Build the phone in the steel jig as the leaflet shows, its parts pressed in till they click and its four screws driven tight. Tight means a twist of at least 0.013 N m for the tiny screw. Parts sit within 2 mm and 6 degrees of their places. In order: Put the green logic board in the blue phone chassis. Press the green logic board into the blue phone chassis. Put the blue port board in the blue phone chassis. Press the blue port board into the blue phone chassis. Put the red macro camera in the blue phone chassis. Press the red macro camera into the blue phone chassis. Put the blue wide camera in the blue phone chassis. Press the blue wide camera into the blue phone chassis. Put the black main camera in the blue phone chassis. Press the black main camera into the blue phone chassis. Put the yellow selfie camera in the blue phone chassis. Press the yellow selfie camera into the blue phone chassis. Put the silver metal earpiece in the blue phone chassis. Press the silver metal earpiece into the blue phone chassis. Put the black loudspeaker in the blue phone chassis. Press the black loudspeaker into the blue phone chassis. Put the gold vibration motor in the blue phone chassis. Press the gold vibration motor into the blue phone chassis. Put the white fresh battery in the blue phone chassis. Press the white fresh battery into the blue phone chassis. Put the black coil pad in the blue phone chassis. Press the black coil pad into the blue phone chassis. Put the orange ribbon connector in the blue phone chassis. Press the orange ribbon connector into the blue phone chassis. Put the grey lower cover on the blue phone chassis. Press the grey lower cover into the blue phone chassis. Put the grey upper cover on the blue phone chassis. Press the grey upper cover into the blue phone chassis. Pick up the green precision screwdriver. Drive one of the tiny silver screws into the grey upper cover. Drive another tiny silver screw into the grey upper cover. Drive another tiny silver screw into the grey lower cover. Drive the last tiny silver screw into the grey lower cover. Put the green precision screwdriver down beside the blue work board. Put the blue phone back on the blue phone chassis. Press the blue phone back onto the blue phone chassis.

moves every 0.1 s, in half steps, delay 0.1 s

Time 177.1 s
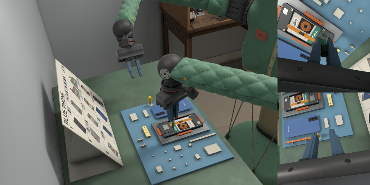C536 R484669507521571432405500470024e500625668 L516680449500600500416500445012e628628392

L503502500500608500500e490516503
L503502500500608500500
L503502500500606500500
L503502500500608500500e490518503
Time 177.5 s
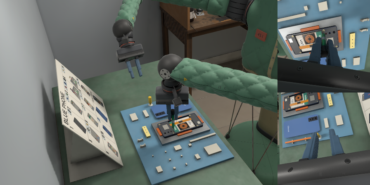C536 R484669507521571432405500470024e500625668 L516680449500600500402500522012e628630391

L503502500501608498500
L504502501501610498500e490518503
L504502501500608500500
L503502500500606500500e489514504
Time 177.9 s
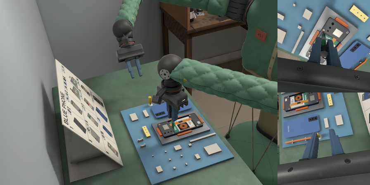C536 R484669507521571432405500470024e500625668 L516680450500600500450500586012e628632391

L503502500500606500500
L503502500500608500500
L503502500500606500500e489514504
L503502500500606500500
